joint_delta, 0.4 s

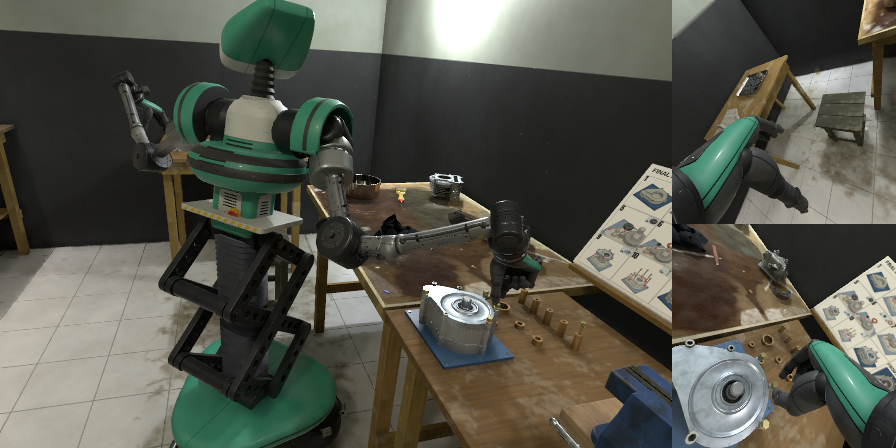R joints -35 26 105 85 78 -100 -60, -13 -691 125, 1 0 -100, 97 -24 1, 8, tips 15 30 124, 15 62 125, 6 43 74, -10 40 66, -22 39 59. L joints 5 50 79 90 59 -115 -44, 241 677 226, 0 0 -100, -100 0 0, 96, tips 15 12 123, 21 -106 124, 4 -106 125, -13 -107 122, -28 -104 102. Torso joints 201. Base. Camera -838 -746 581, 81 44 -39, 50 -86 6

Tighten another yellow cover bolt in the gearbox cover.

R505497492494496508492501t500500500i500502501m499500501r500500500l500500499 B500500500
